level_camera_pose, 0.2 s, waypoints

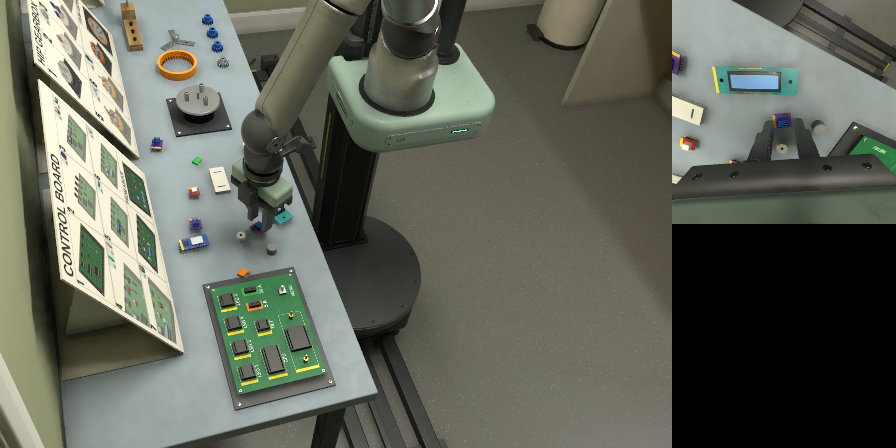R -24 1049 893, 0 100 0, 75 0 -66, 26. Base. Camera 1087, 9 76 65, 99 -11 0
R494762473500600500575500434026 B500500500

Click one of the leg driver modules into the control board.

R494765473500600500575500434026
